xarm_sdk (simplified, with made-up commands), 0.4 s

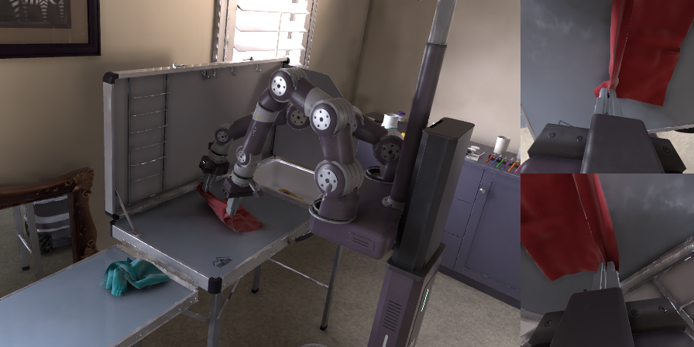R 616 66 873, 21 10 -97, 39 91 17, 2. L 437 145 875, 23 -3 -97, -38 -92 -6, 2. Base. Camera -379 1268 1580, 50 -78 -37, -81 -57 11
right.set_servo_cartesian([616.4, 66.3, 872.8, 169.9, 8.9, 155.3])
right.set_gripper_position(19)
left.set_servo_cartesian([437.4, 145.5, 874.8, -176.2, -13.0, -23.0])
left.set_gripper_position(19)
base.move(0.0, 0.0, 0.0)

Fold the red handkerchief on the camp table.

right.set_servo_cartesian([603.7, 40.3, 872.0, 171.9, 8.3, 157.6])
right.set_gripper_position(18)
left.set_servo_cartesian([423.0, 114.0, 873.4, -177.9, -11.7, -21.1])
left.set_gripper_position(39)
